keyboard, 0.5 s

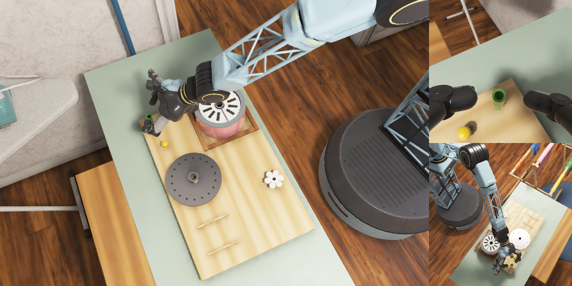R -227 949 550, -71 70 11, 14 0 99, 49, tips 0 -37 160, 30 123 158, 0 35 161, -30 124 157. Camera 1076, -3 90 43, 100 3 0

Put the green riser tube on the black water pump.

> a1 f2 w2
